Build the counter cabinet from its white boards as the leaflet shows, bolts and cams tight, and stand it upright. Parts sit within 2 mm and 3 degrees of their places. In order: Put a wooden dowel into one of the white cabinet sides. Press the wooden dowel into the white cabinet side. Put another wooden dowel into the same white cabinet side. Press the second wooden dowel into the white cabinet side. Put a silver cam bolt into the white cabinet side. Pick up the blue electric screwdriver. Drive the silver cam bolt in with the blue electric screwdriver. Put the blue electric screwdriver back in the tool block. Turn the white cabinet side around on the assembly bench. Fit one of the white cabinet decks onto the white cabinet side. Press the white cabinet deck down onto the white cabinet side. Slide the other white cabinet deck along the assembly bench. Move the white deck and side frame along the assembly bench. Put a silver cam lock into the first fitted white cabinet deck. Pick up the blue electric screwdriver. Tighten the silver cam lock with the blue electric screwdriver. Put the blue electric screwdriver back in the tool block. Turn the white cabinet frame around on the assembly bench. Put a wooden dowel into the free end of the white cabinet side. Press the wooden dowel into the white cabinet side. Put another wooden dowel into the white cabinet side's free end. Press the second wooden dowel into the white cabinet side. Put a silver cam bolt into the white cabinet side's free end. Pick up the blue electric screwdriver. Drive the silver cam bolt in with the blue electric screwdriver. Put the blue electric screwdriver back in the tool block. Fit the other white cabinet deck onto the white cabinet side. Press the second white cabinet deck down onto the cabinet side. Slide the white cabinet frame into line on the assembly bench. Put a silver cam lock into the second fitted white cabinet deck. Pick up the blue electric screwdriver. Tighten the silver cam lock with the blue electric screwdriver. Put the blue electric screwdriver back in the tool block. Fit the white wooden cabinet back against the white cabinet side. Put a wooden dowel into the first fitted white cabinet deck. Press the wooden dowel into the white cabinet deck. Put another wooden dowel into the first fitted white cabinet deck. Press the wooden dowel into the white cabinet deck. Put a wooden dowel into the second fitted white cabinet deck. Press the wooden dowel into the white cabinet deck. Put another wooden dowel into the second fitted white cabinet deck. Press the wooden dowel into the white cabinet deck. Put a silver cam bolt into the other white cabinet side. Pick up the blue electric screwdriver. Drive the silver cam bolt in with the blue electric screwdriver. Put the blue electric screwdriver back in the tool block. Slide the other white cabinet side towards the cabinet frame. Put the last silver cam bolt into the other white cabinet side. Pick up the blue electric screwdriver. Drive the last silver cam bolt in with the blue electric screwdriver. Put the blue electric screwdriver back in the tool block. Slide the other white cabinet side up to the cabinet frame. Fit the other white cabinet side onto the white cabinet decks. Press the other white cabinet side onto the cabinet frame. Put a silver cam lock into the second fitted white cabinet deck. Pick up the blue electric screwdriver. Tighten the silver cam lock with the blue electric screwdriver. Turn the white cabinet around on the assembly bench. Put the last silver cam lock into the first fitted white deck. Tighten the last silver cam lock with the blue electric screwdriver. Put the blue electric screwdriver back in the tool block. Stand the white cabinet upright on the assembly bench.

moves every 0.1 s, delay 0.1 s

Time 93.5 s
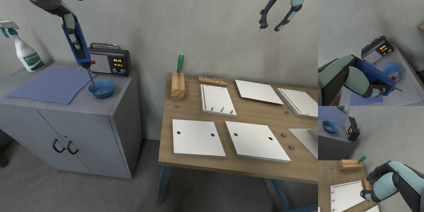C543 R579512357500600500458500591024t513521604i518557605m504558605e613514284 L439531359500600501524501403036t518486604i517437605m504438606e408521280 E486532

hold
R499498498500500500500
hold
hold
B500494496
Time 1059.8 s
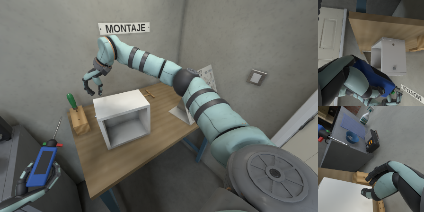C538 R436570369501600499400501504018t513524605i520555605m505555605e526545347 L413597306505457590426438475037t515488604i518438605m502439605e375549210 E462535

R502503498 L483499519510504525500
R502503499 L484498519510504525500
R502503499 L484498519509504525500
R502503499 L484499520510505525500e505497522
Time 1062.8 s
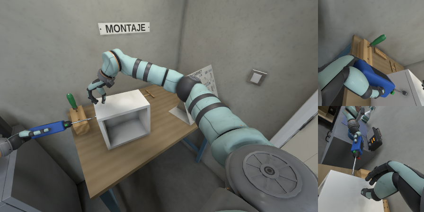C538 R437581368500600500400500504018t513525605i520555605m505555605e529551348 L391599342588504548543450425037t515488604i518438605m503439605e386550243 E462535

R501515498 L503498498501499499500
R501509499 L503498498501499498500
R501510499t500499500
R501513499 L501499499501499499500
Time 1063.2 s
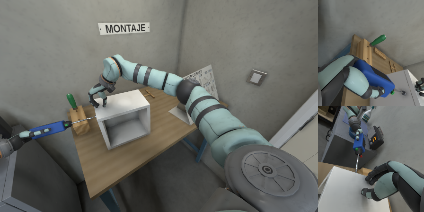C538 R437585368500600500400500504017t512525604i520555605m505555605e529554348 L391599342587501549543450425037t515488604i518438605m503439605e385551243 E462535

R501514500
Ri500501500m500501500
Rt502503500i500499500m500499500
hold
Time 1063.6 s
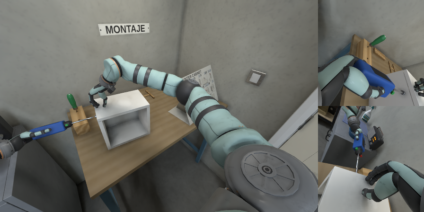C538 R436586369500600500400500504017t512525603i520555605m505555605e528554349 L391599343587501550544450425037t515488604i518438605m503439605e385552244 E462535

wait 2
L500498502
L499499503
L499499503
hold
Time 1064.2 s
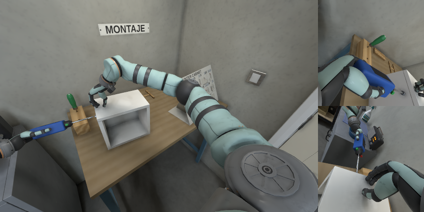C538 R436586369499600500400499504016t512526604i520555605m505554605e528554349 L391599343587501550544450425037t515488604i518438605m503439605e385552244 E462535

hold
L501500502
L502501502
L503501502
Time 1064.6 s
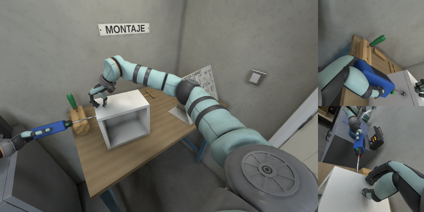C538 R436586369499600500400499504016t512526604i520555605m505554605e528554349 L391599344587501550544450425037t515488604i518438605m503439605e386552245 E462535

L503500502
L502499503
L502499503
L503499503
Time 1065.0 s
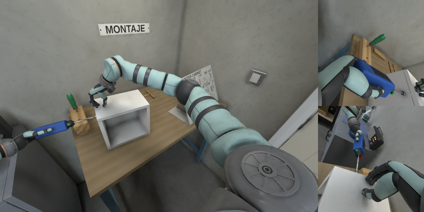C538 R436586369499600500400499504016t512526604i520555605m505554605e528554349 L393599345587500550544450425037t515488604i518438605m503439605e386553245 E462535

L504499503
L504499503
L504499503
L504499503
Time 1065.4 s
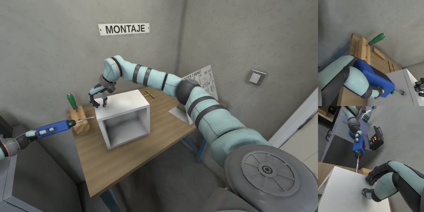C538 R436586369500600500400500504016t512526604i520555605m505554605e528554349 L394600345587500550544450425037t515488604i518438605m503439605e386553245 E462535

L504499503
L504499503
L505499504
L506499504
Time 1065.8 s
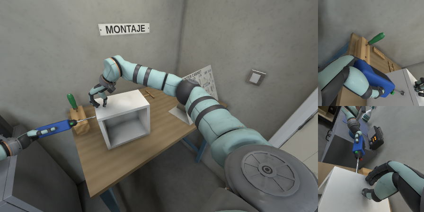C538 R437586369500600500400500505017t511525604i520554605m505554605e529554349 L395600346586500550544450425037t515488604i518438605m503439605e387552246 E462535

L507499505
Ri500499500 L508498506
L510498506
hold
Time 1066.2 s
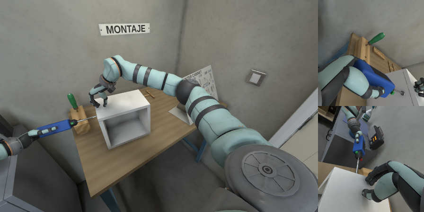C538 R437586369500600500400500505017t510524604i520553604m505554605e529554350 L396600346586500550544450425037t516488604i518438605m503439605e387552246 E462535

Lt499482497m501507498
hold
hold
hold
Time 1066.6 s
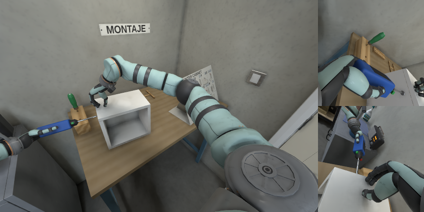C538 R437586369501600500400501505017t510524604i520553604m505554605e529554350 L396600346586500550544449426036t516488604i517438605m503439605e388552246 E462535

hold
L502499503
L495499499
L489499495
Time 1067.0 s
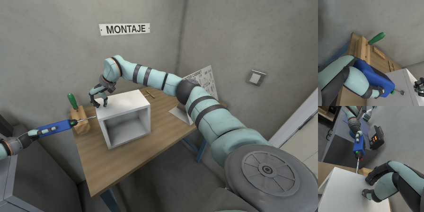C538 R437586369500600500400500504016t511526604i520554605m505554605e529554349 L394599345587500550543450425037t515488604i518438605m503439605e387552246 E462535

R501513501 L486499493
L489499495500500500500
hold
Lt502482497m500508498
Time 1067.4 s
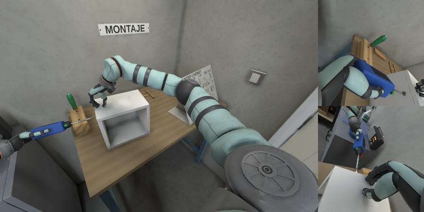C538 R436586369500600500400500504015t511526603i520554605m505554605e528554349 L390599343587501550543450425037t514488604i518438605m503438605e386553244 E462535

hold
L499499501
R500509501 L493499498
R500506501 L488497493
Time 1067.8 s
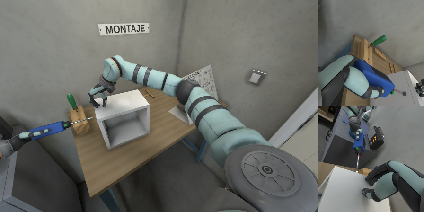C538 R436586369500600500400500504015t512526603i520554605m505554605e528554349 L389599342587501550543450425037t515488604i518438605m503439605e385553244 E462535

R500500500 L491486485
R500493499 L499472478
R500487498t500503499m500499500 L510460474
R502482497t499496501i500502501m500501501 L520453471t503482497
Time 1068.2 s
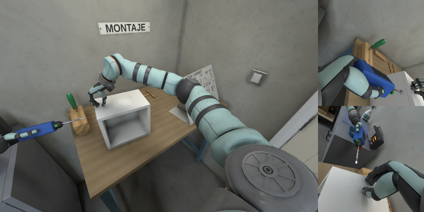C538 R437583368500600499400500504013t513528603i520553605m505554605e530552347 L389590333586501550544450426037t515488604i518438605m503439605e382541232 E462535

R503481497 L527450470
R503483498 L528452472
R502487499 L524465477
R501491500 L519480483
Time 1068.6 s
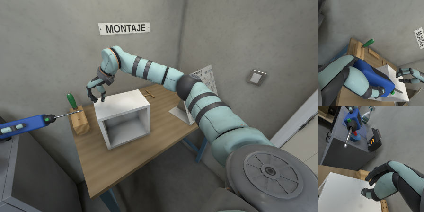C538 R437577368500600500400500504018t512524605i520555606m505554606e528548348 L399571323586501551544450426037t516488604i518438605m503439605e379526218 E462535

R500495501 L511491491
R500498500 L504497496
hold
hold
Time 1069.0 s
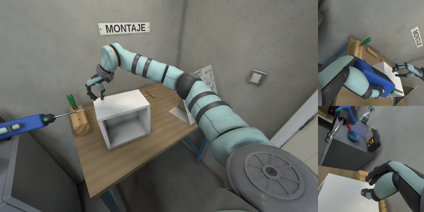C538 R437576368500600500400500504018t512524605i520555606m505554606e529548348 L401570320587501550544450425037t516488604i518438605m503439605e380525215 E462535

hold
hold
L502498499
L502497498
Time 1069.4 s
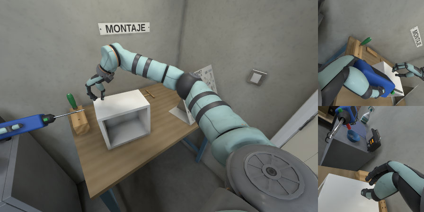C538 R437576368500600500400500504018t512524605i520555606m505554606e529548348 L401570320587501550543450425037t516488604i518438605m503439605e380525215 E462535

hold
L502498498
hold
hold
